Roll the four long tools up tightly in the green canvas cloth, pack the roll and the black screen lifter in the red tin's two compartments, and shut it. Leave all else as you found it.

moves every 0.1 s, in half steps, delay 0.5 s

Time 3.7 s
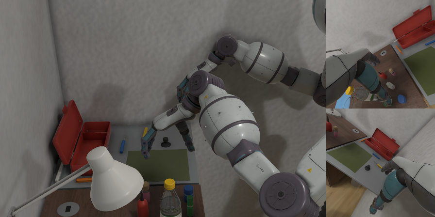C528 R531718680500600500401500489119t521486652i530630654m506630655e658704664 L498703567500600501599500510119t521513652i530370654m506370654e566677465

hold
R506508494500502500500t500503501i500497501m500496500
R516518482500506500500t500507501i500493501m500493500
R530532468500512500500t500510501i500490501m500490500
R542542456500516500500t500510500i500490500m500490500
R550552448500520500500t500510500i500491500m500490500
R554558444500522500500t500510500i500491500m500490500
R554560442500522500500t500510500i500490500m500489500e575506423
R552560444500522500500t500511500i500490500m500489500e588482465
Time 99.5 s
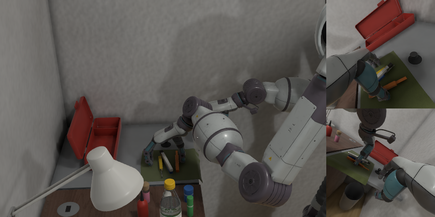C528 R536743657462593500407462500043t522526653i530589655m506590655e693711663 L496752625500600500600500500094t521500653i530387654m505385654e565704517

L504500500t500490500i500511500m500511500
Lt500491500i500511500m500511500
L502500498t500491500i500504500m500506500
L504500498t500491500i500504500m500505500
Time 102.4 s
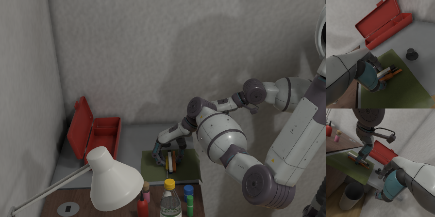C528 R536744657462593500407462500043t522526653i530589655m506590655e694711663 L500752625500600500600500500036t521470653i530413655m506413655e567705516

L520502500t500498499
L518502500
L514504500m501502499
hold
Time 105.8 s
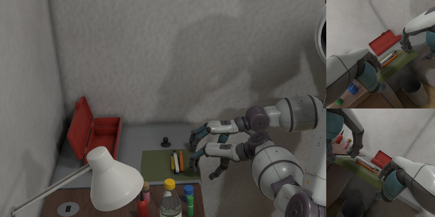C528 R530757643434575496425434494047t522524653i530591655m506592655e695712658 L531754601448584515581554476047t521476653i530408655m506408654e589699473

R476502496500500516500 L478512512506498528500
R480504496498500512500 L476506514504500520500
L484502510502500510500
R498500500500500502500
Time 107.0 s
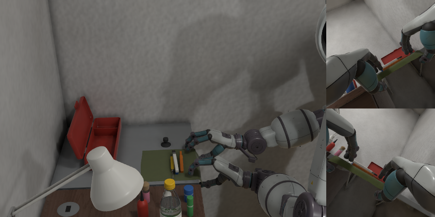C528 R523759642415553495447415497047t522524653i530591655m506592655e688714658 L524759604418553519552585487047t521476653i530409655m506408654e594706485

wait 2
R502500500t500503500i500496500m500496500 L502500500t500496500i500503500m500503500
R504500500t500505500i500495500m500495500 Lt500495500i500505500m500505500
R504500500i500495500m500495500 L504498498t500495500i500505500
R504498500t500504500i500495500m500495500 Lt500496500i500505500m500505500
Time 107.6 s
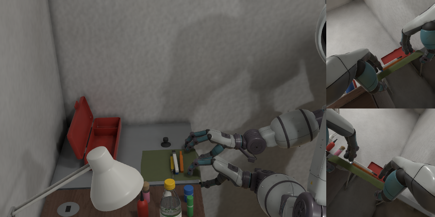C528 R523759642415553495447415497047t522524653i530591655m506592655e687714658 L524759604418553519552585487047t521476653i530409655m506408654e594706485

R504496500t500503500i500495500m500495500 L504498498t500496500i500505500m500505500
R504496500t500503500i500495500m500495500 L504496500t500496500i500505500m500505500
R502494502t500503500i500495500m500495500 L504492500t500496500i500505500m500505500
R502492502t500504500i500495500m500495500 L502490500t500496500i500505500m500505500
R504490500i500494500m500495500 L502490498t500496500i500505500m500505500
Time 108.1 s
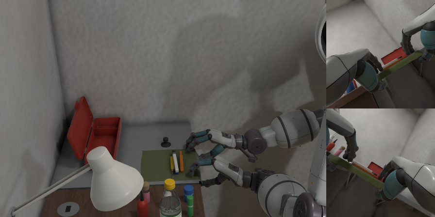C528 R524759642415553495447415497035t522529653i530585655m506585655e688714658 L524759604418553519552585487036t521470653i530414655m506413654e594706484

R504490500t499499500i500494500m500495500 L504490498t500501500i500505500m500505500
R502490500i500494500m500494500 L504490500i500505500m500505500
R502492500i500494500m500494500 L502492500i500505500m500505500
R504494500t500499500i500494500m500494500 L502494500i500505500m499505500
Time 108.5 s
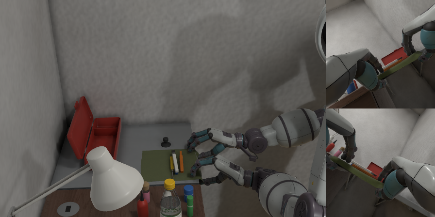C528 R525757642415553495447415497025t522533653i530578655m506578655e689714659 L525757604418553519552585487024t521466653i530422655m506421654e594706483

R504496500i500494500m500494500 L504496500i500506500m499505500
R504498500i500493500m500494500 L506498500i500506500m500505500
Ri500493499m500494499 Li500506500m500505500
R502502500t500503500i500496499m500499499 L502502498i500506499m500505500
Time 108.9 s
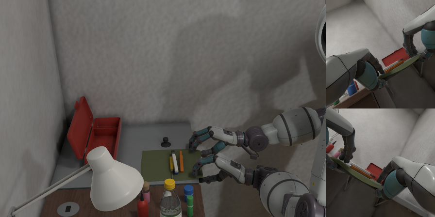C528 R525755642415553495447415497019t521532653i530571655m506572655e690713659 L526755603418553519552585487019t521467653i530427655m506427654e595706482

R504504498t501515497i499492497m500497498 L502504498i500506499m500505500
Rt502525494i499487494m501494497 L504504500t500497500i500502500m500501500
R500500500500500496500t503529491i499481491m501491496 L502500500500500498500t501486497i500507497m501503498
R492488500502500482500i499481491m501492496 L490486500496500484500t502475493i499515494m501507496e488490486
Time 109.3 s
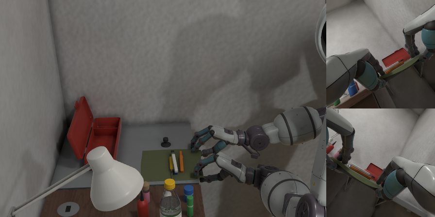C528 R526755643415553495447415497012t521531653i530563655m506564655e691713659 L526755603418553519552585487013t521467653i530434655m506433655e595706482

R482474500502500468500t503521492i499480491m500492497 L478470500492498470500t503471490i499518491m501510495e480482476
R476462500502500464500 L472460500492500464500
R474458500502500464500t503521493i500483492 L472460500492502462500i499516493m500504499
R470456500502500464500t502519494i499485493m501497499 L466456500492504466500t502479493i500515494m500501500
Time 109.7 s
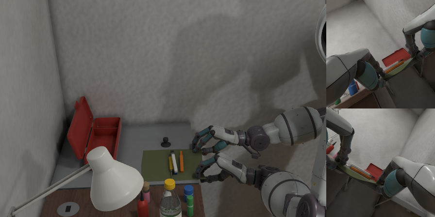C528 R526755642417555495445416497000t521545651i528561654m506560652e692713659 L527755603419555519554583487000t522460652i530443653m506437654e595706482

R474462500502498464500t502520493 L470462500490506468500t502478493m500503499
R474458500502498466500t503520493i501483493e444514494 L470460500490506468500t503476492i500516493m500504499e450474488
R472460500502500466500t503521493m500496498 L468460500492506468500t504475492e442472492
R464468500502498464500t503522492i501482492 L462468500490508466500t504473490i502517492e434468495
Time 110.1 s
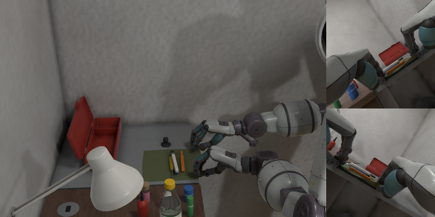C528 R522749642431573495428431495000t522544651i530560654m506555651e690714657 L523748603434573516571568483000t522457652i529440654m507444651e591701477

R456476500504498460500t502524491i499482492 L456478500488510464500t504472490i502518492m501504498e428462499
R452482500504498460500t502525490m501496497 L452484502488512462500m501505497e424458503
R452488500504496460500 L452490502486514462500
R454498498502496464500i500481491e386484541 L454496502488514466500
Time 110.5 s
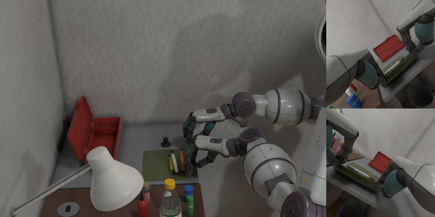C528 R517740642455589496411455493000t522544652i530559654m506556652e678717655 L516740603457589512586545474000t520457653i526441654m506444652e581696474

R456500500502498470500e396476551 L454500502488512472500
R460508502502498472500e410476535 L456510500488512474500
R460512502502498476500 L458512500490512478500
R464514498502498480500 L462516500492510482500
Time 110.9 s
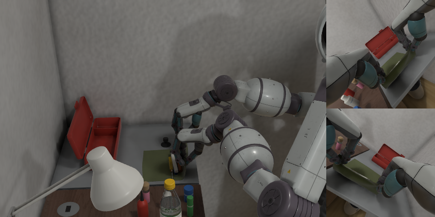C528 R507738642483598498402483490000t521545652i528560654m506556652e654717658 L508738603483598506591518463000t522455652i531440654m507444652e565688475

R472520496502498484500e446480520 L470522500494506484500
R478522500502498488500e460476536 L476524500494504488500
R482524504500498492500e470482524 L480526500496504490500
R484524502500498492500e476490504 L484526502496504492500
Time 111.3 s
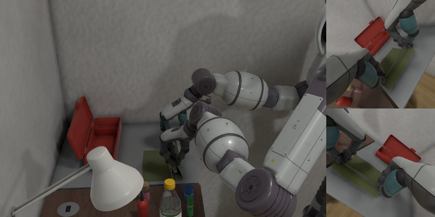C528 R499741642502600500401502488000t522546651i530560654m507557652e634712665 L499740603500600499589499454000t522455652i531440654m507444652e554682479

R488524500500500492500e480494496 L486526498496504494500
R492512498 L490514498498502496500
hold
hold
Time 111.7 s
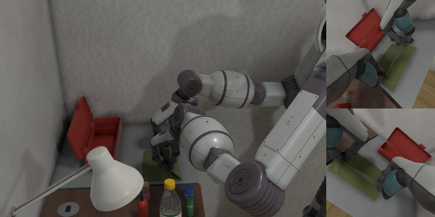C528 R495745642510599501401510487000t522546651i530561654m507557652e624708669 L495744603509599495586490451000t522455652i531440654m507444652e549680482

Lt501480492i497515493m500503498
Lt501486496i498511496m500501500
Lt501489497i500509496m500499500
Lt502486495i501512495m500501499
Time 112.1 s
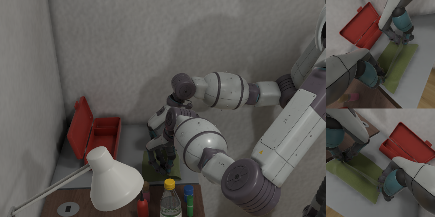C528 R494748642514599502402514487000t522546651i530561654m507557652e621707669 L493748603512599493585486449000t522455652i531440654m507444652e548680485

Lt500489496i499510496m500501499
Rt503523491i499481491 Lt500490497m500501500
R498500500t502514495i499492496m500504500 L498500500t500496498i501501499m499493501
R496500500t500495500i501514502m499517502 L496500500t500509500i501485501m499479502
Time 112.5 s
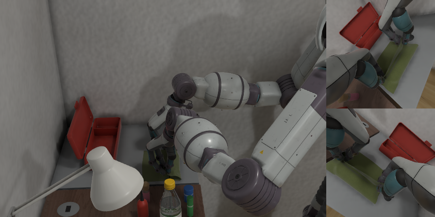C528 R494748642514599501402514487000t522546651i530561654m507557652e621707669 L493748603512599493585486449000t522455652i530438655m506443653e548680484

R492498500t500482502i501524501m499530504 L492498500t500517501i500476501m500473503
R490496500500500502500t500478503i500523501m500523502 L490496500500498502500t500518501m500483500
R484494500500500504500t500485502i500517499m500515500 L482494500502496504500i500486500m500487500
R478492500500500504500t500495500i500507499e484488516 L476492498502494504500t500504500i500494499
R470492496500500508500e482482530 L470490498504492506500m500495500
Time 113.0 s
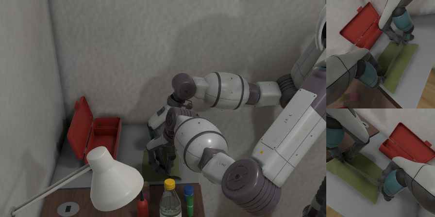C528 R494748642514599501402514487000t522547651i529563655m506560652e621707669 L493748603512599493585486450000t522455652i530437655m506439653e548680485

R464494496498500512500e486488518 L464494500506490510500
R466500490498500514500e492498498 L464500500506490512500
R468498488498500514500 L466500500506490514500
R480498492498500510500 L478498498504492510500
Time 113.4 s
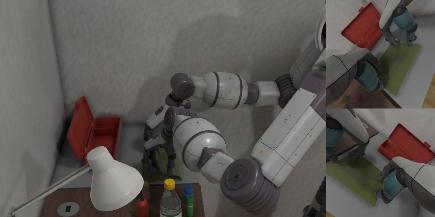C528 R491747642512599501402512487041t522527653i530588655m506587654e618706670 L490747603510599494586488451039t522473653i530413655m506413655e547680485

hold
hold
hold
hold
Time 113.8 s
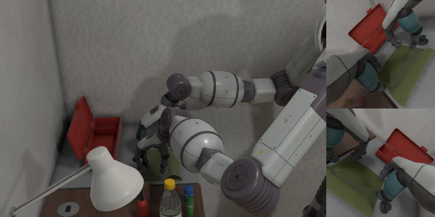C528 R483746640504600501401504487042t522527653i530589655m506589654e616704671 L482746603504600498590496457042t522473653i530411655m506411654e548681485

hold
R500498498 L502500500
hold
R502500498 L502502500
